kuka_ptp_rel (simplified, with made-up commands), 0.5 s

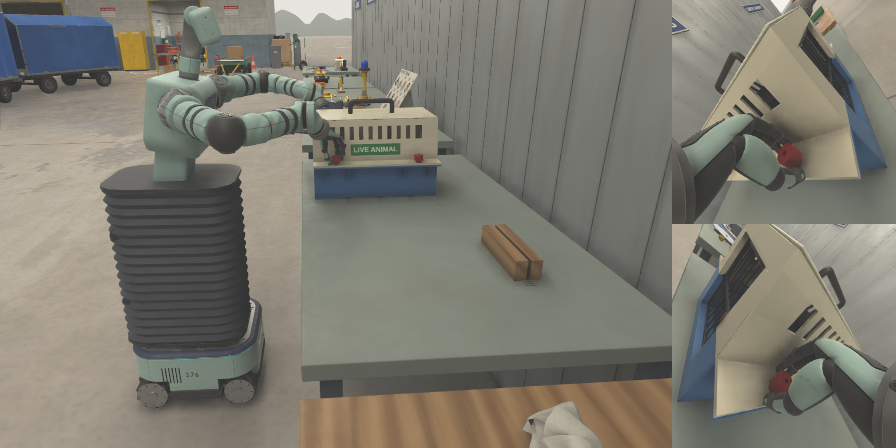R joints 64 76 -49 118 88 -49 27, 527 -165 145, 16 16 -97, 67 71 22, 31, tips 12 17 104, 18 60 106, 3 61 106. L joints 73 79 -62 113 107 -41 2, 533 172 145, 13 -18 -97, -55 80 -22, 31, tips 13 -18 104, 18 -61 106, 3 -60 106. Torso joints 178. Base. Camera 460 -1630 507, 4 93 -37, 100 -5 -2

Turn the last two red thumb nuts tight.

R: PTP_REL {A1 3.79, A2 -12.84, A3 4.10, A4 -27.49, A5 54.16, A6 -34.90, A7 -58.09}
R: GRIP(32.2)
R: SET_index({index_x 0.1, index_y 1.7, index_z -1.0})
R: SET_middle({middle_x 0.7, middle_y -0.5, middle_z -0.7})
L: PTP_REL {A1 0.52, A2 -7.70, A3 1.50, A4 15.04, A5 -41.00, A6 -41.52, A7 90.46}
L: GRIP(31.4)
L: SET_index({index_x 0.0, index_y 1.3, index_z 0.1})
